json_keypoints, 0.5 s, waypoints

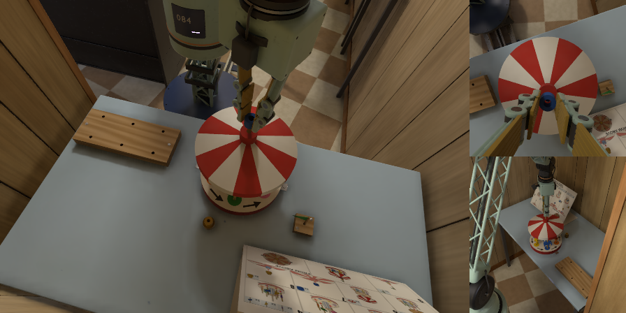R 654 338 298, 0 0 -100, 44 90 -1, 27. Camera 994 367 733, -48 -8 -88, -25 97 5
{"arm": {"points": [654.6, 338.9, 418.3, 644.0, 317.4, 298.4, 664.4, 359.3, 298.2]}}

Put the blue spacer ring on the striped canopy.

{"arm": {"points": [654.1, 338.9, 388.3, 646.3, 321.9, 268.4, 662.1, 354.8, 268.2]}}
